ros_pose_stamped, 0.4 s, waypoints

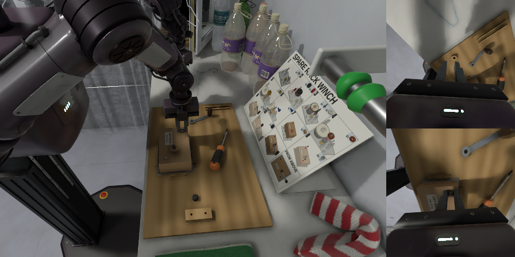R 418 68 80, 0 0 -100, 100 4 0, 15. L 415 271 155, 0 0 -100, 76 -65 0, 19. Base. Camera 411 -460 626, 6 69 -72, 100 -9 0
right_pose: {position: {x: 0.4185, y: 0.0683, z: 0.0801}, orientation: {x: 0.692, y: 0.722, z: -0.001, w: 0.000}}
right_gripper: {position: 0.0150}
left_pose: {position: {x: 0.4148, y: 0.2715, z: 0.1555}, orientation: {x: 0.907, y: 0.421, z: 0.000, w: 0.001}}
left_gripper: {position: 0.0187}
base: {forward: 0.0000, left: 0.0000, turn_left: 0.000}

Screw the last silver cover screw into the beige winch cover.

right_pose: {position: {x: 0.4194, y: 0.0688, z: 0.0800}, orientation: {x: 0.398, y: 0.917, z: 0.003, w: 0.000}}
right_gripper: {position: 0.0000}
left_pose: {position: {x: 0.4149, y: 0.2716, z: 0.1553}, orientation: {x: 0.907, y: 0.421, z: 0.001, w: 0.000}}
base: {forward: -0.0004, left: 0.0005, turn_left: 0.000}
